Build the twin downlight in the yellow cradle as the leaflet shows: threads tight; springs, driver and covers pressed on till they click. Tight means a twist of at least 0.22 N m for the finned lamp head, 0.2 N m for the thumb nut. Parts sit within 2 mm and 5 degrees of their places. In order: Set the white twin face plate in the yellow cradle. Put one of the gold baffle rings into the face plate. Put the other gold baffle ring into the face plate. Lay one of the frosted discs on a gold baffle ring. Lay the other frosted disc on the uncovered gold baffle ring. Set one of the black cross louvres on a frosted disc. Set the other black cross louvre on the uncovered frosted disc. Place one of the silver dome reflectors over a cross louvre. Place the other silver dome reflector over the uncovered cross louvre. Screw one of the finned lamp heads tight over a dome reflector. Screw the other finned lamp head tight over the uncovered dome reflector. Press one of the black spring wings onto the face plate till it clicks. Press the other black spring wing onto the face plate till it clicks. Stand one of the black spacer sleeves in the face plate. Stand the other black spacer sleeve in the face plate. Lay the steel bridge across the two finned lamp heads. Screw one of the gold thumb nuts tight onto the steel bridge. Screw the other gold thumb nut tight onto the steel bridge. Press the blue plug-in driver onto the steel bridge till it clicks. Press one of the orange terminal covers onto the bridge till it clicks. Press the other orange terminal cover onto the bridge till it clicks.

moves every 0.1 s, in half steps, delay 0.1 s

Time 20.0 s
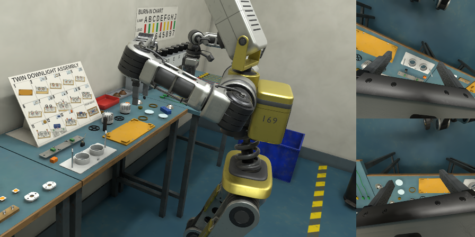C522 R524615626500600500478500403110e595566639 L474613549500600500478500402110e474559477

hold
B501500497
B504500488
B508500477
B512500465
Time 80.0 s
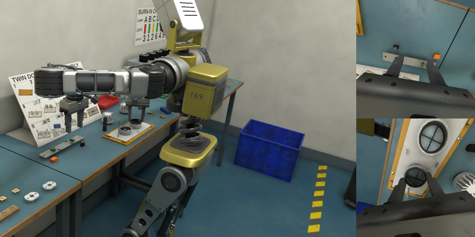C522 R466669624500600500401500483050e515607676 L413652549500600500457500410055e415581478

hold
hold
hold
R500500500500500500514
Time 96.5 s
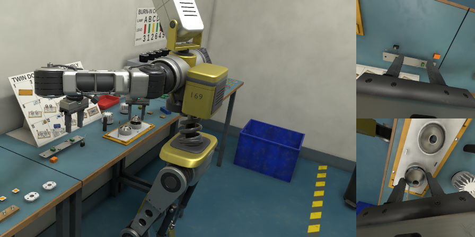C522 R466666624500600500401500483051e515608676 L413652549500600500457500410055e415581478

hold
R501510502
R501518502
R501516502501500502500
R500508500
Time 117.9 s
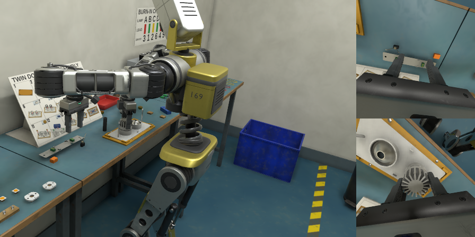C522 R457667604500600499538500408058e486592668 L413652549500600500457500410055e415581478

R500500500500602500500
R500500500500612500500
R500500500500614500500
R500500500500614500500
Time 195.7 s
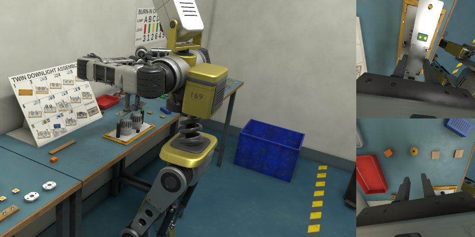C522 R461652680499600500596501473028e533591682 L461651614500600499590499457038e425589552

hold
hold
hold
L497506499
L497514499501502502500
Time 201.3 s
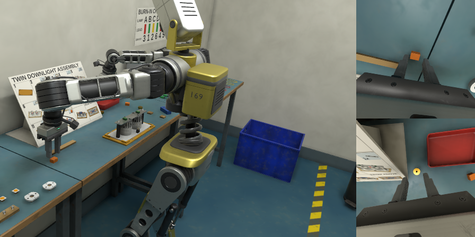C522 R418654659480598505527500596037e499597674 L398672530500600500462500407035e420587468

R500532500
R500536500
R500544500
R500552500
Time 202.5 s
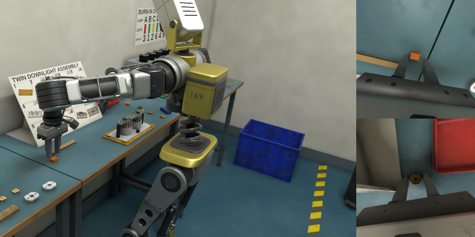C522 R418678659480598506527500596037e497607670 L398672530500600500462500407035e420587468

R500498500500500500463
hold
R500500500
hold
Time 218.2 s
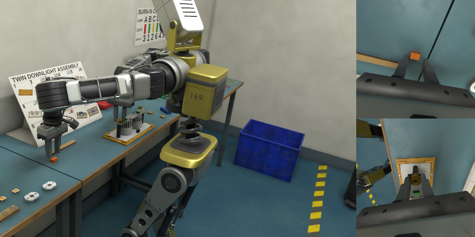C522 R450657592500600500407500535025e477598659 L398672530500600500462500407035e420587468

R500500500498610501500
R500500500498610501500
R500500500500610500500
R500500500499610498500
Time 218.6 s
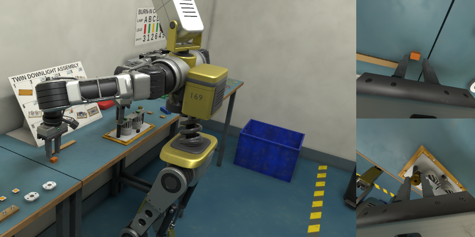C522 R450657592500600500462500593025e479602658 L398672530500600500462500407035e420587468

R500500500498608501500
R500500500500608500500
R500500500500610500500
R500500500498610501500
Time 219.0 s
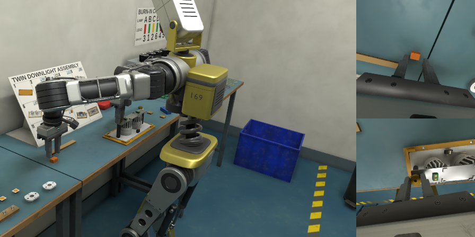C522 R450657592500600500542500591025e480608657 L398672530500600500462500407035e420587468

R500500500498610501500
R500500500500610500500e509520494
R500500500500604500500
R500500500500586500500
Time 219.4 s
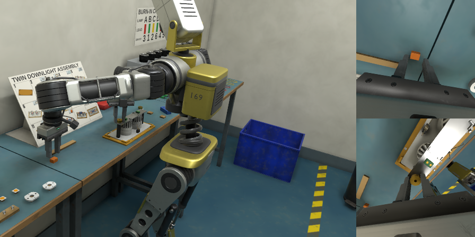C522 R450657591500600500595500530025e482613656 L398672530500600500462500407035e420587468

R500500500500562500500
R500500500500534500500
hold
hold
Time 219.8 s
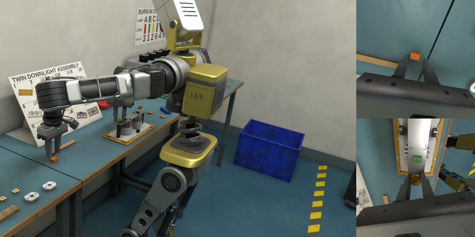C522 R450657591500600500598500482025e483616654 L398672530500600500462500407035e420587468

R500500500500500500515
R500500500500500500510
R500500500500496500500
R500500500500474500500
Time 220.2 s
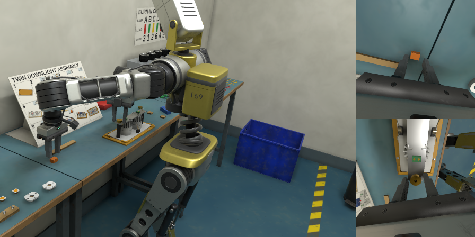C522 R450657592500600500598500482036e483616654 L398672530500600500462500407035e420587468

R500500500500448500500
R500500500500418500500
R500500500500396500500
R501500502500386500500
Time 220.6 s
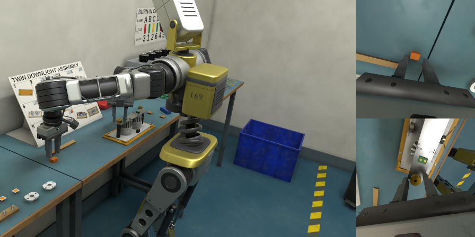C522 R450657591500600500598500519035e482614655 L398672530500600500462500407035e420587468

R501500502500382500500
R500500500500382500500
R500500500500384500500
R500500500500384500500
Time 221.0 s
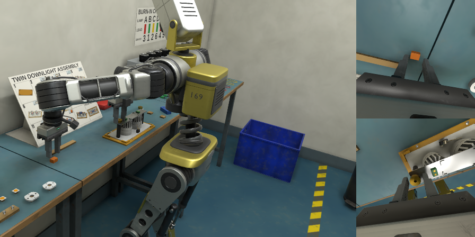C522 R451657592500600500548500588035e480608657 L398672530500600500462500407035e420587468

R500500500500382500500
R500498500500382500500
R500500500500382500500
R500500500500382500500
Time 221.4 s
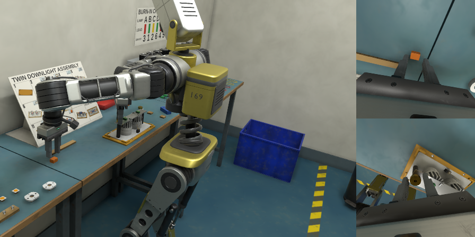C522 R450657592500600500463500593035e479603658 L398672530500600500462500407035e420587468

R499500498500382500500
R500500500500382500500e492470501
R500500500500384500500
R500500500500384500500
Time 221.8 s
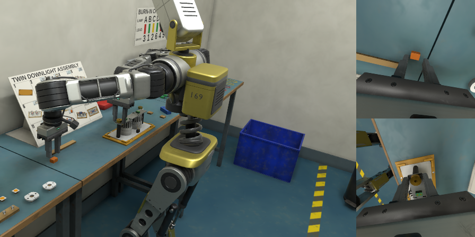C522 R450657592500600500405500530035e477597658 L398672530500600500462500407035e420587468

R500500500500382500500
R500498500500382500500
R500500500500382500500
R500500500500382500500
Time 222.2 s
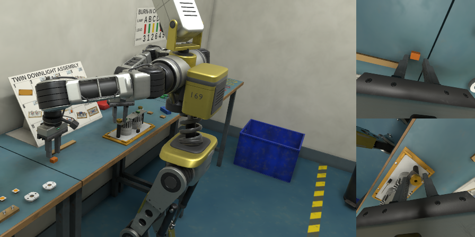C522 R451657592500600500416500445035e476593659 L398672530500600500462500407035e420587468

R500500500502384499500
R500500500500384500500
R500500500500382500500
R500498500500382500500
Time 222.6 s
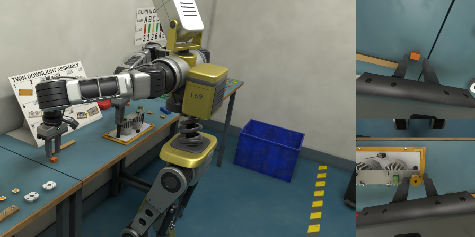C522 R451658592500600500489500401035e475589658 L398672530500600500462500407035e420587468

R500500500500386500500
R500500500500406500500
R500500500500434500466
R500500500500464500500
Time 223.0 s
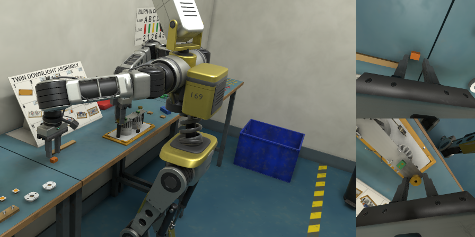C522 R450657592500600499565500424035e475586658 L398672530500600500462500407035e420587468

hold
hold
R500500500500504500500
R500500500500526500500
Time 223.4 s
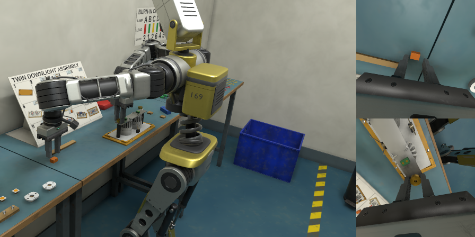C522 R450657592500600499576500435025e474586658 L398672530500600500462500407035e420587468

R500500500500552500500
R500500500500582500500
R500500500500604500500
R500500500500614500500e503510501
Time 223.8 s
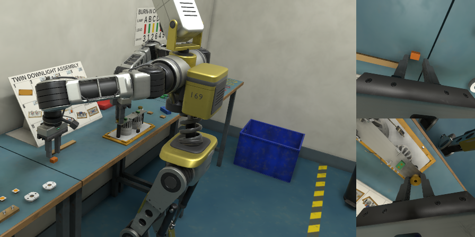C522 R451657592500600500547500412025e475587658 L398672530500600500462500407035e420587468

R500500500500618500500
R500500500500618500500
R500500500500618500500
R500500500500618500500
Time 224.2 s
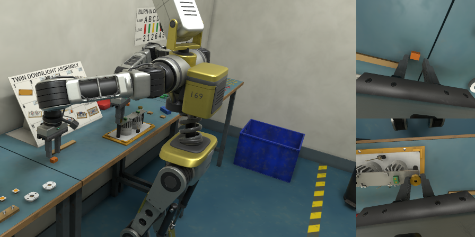C522 R451657591500600500463500407025e475590658 L398672530500600500462500407035e420587468

R500500500500618500500
R501502502500618500500
R501502502498618501500e505514502
R501502502498618501500
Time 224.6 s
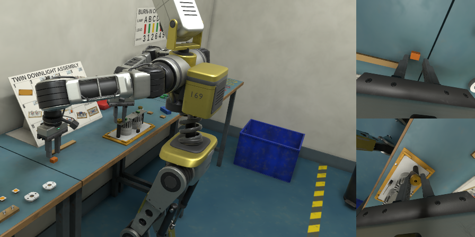C522 R450657591500600500409500460025e476595658 L398672530500600500462500407035e420587468

R501502502500618500500
R501502502500618500500
R501502502500618500500
R501502502500618500500
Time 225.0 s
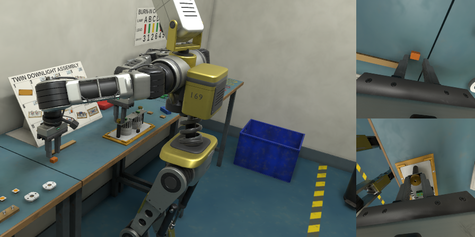C522 R450657591500600500417500555025e478599658 L398672530500600500462500407035e420587468

R501502502499618498500
R501502502499618498500
R500502500500618500500
R500502500500618500500
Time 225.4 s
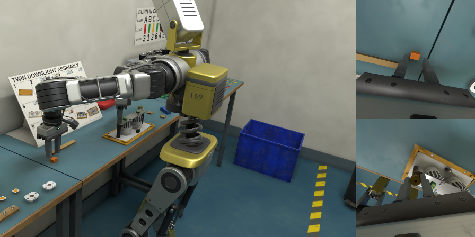C522 R450657592500600500490500600025e479604658 L398672530500600500462500407035e420587468

R500502500500618500500
R500502500498618501500
R500502500498618501500e509522496
R500502500500618500500
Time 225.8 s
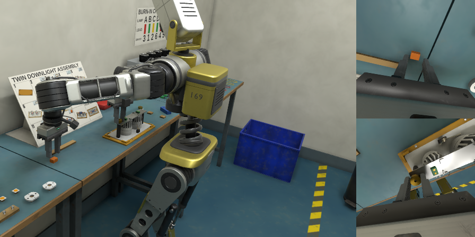C522 R450657592500600500571500570025e481610657 L398672530500600500462500407035e420587468

R500502500500612500500
R500502500500592500500
R500502500500568500500
R500502500500536500500
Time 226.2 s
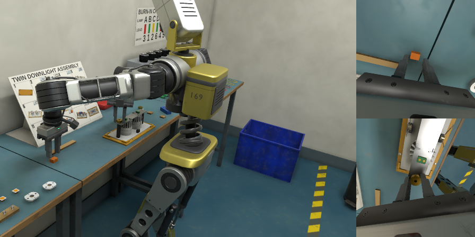C522 R450658592500600500600500498025e483615655 L398672530500600500462500407035e420587468

R500502500500512500500
hold
hold
R500502500500498500514
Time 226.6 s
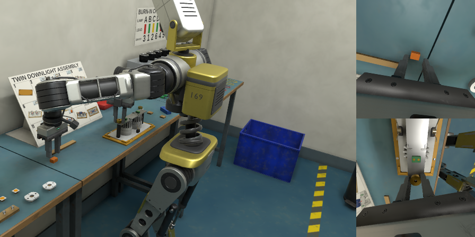C522 R450658592500600500598500481025e483616655 L398672530500600500462500407035e420587468

R500502500500498500509
hold
hold
R500498500500496500500
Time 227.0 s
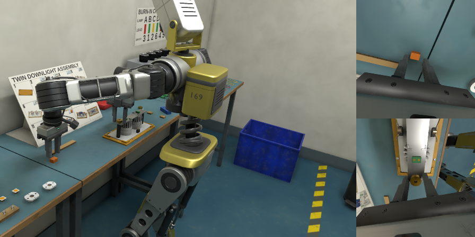C522 R450658592500600500598500481034e483616655 L398672530500600500462500407035e420587468

R500498500500476500500
R500500500500450500500
R500500500500418500500
R500500500500394500500
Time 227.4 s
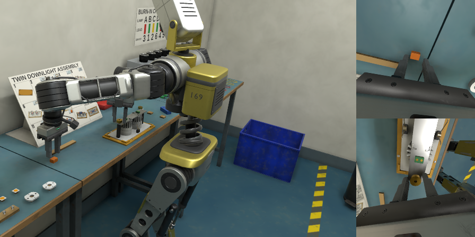C522 R451658592500600500600500494034e483615655 L398672530500600500462500407035e420587468

R500500500500384500500
R500500500500384500500
R500500500500384500500
R500500500500382500500
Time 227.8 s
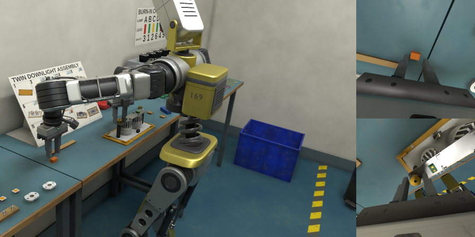C522 R450658592500600500575500566034e481609657 L398672530500600500462500407035e420587468

R500500500500382500500
R500500500500382500500
R500498500500382500500
R500500500500382500500
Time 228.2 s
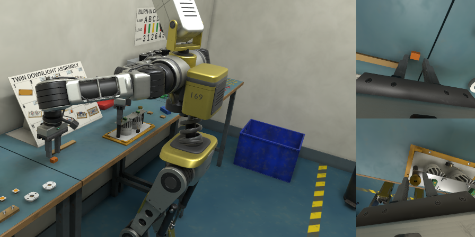C522 R451658592500600500485500599034e479604658 L398672530500600500462500407035e420587468

R500500500500382500500
R499500498500384500500e492472501
R500500500500384500500
R500500500500382500500
